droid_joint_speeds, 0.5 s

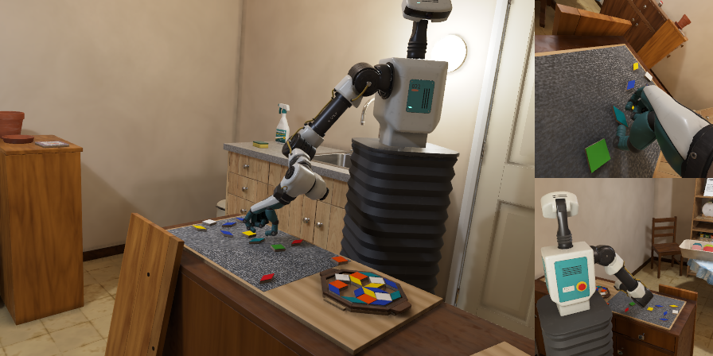R joints -15 37 98 5 -103 124, 235 -526 41, 0 0 -100, -51 -86 0, 19, tips 17 23 106, 17 71 107, 7 43 74, -10 40 66, -21 39 60. Torso joints 447. Base. Camera 1486 -641 496, -97 10 -21, 8 99 7

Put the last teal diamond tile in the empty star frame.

[-0.01, -0.02, -0.11, 0.00, 0.11, 0.05, 0.80, 0.000, 0.000, 0.000, 0.000, 0.000, 0.000, 0.000, 0.000, 0.000, 0.000, 0.000, 0.000, 0.000, 0.000, 0.000, 0.000, 0.000, 0.000, 0.000]
